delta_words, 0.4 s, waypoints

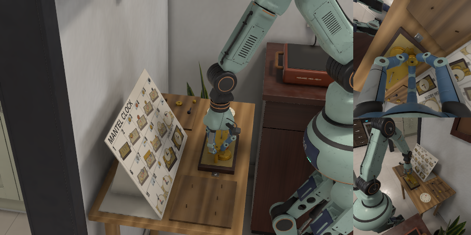R 131 931 1238, -1 100 0, -100 -1 -2, 19, tips 0 -17 146, 15 10 146, -15 8 147. Base. Camera 1816, 0 55 83, 100 0 0

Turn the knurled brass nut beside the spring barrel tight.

R up 1 cw 54 close 15t500513494i484490491m517491490
